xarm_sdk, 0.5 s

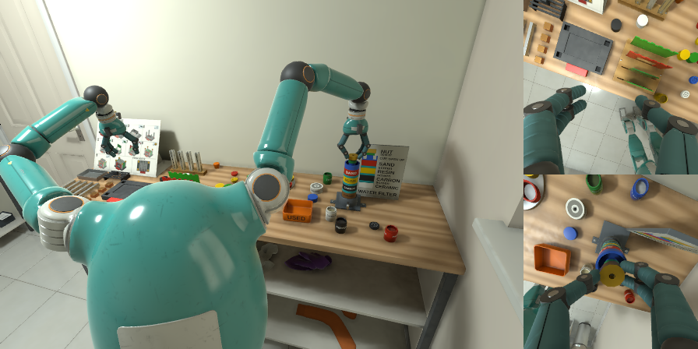R 379 -617 228, 0 0 -100, -8 -100 0, 25, tips 0 -21 144, 12 21 146, -12 22 146. L 546 244 284, 25 -5 -97, -16 -99 1, 70, tips 0 44 145, 12 -43 146, -12 -43 146. Base. Camera -529 -148 708, 87 -11 -49, -16 -99 -6
right.set_servo_cartesian([379.0, -617.4, 228.2, 179.7, -0.2, -4.7])
right.set_gripper_position(172)
right.move_thumb(0.0, -21.3, 144.3)
right.move_index(11.5, 20.8, 146.0)
right.move_middle(-11.5, 21.6, 145.9)
left.set_servo_cartesian([545.8, 244.0, 283.8, 179.6, -14.8, -9.2])
left.set_gripper_position(470)
left.move_thumb(0.0, 44.0, 145.5)
left.move_index(11.5, -42.6, 146.4)
left.move_middle(-11.5, -42.8, 146.3)
base.move(0.0, 0.0, 0.0)

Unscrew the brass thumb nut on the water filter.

right.set_servo_cartesian([379.5, -616.8, 229.5, 180.0, -0.6, -23.7])
right.set_gripper_position(228)
right.move_thumb(0.0, -26.7, 143.8)
right.move_index(11.5, 25.9, 145.8)
right.move_middle(-11.5, 26.2, 145.7)
left.set_servo_cartesian([545.6, 244.6, 283.7, 179.6, -14.8, -9.2])
left.set_gripper_position(473)
left.move_thumb(0.0, 43.7, 145.6)
left.move_index(11.5, -42.1, 146.4)
left.move_middle(-11.5, -42.3, 146.4)
base.move(0.0, -0.1, 0.0)
